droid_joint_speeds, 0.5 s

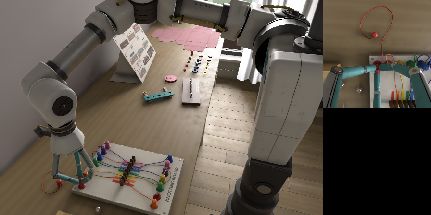R joints 106 -5 -121 74 -68 65 6, 498 165 51, 2 -2 -100, -43 -90 1, 7, tips 0 -9 198, 9 6 199, -9 6 199. Torso joints 335. Base. Camera 114 502 645, 28 -76 -59, -93 -36 1

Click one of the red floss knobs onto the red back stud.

[-0.04, -0.01, -0.02, -0.02, -0.02, -0.03, 0.00, 0.84, 0.000, 0.000, 0.000, 0.000, 0.000, 0.000, 0.002, 0.000, 0.000, 0.000, 0.000, 0.000, 0.000]
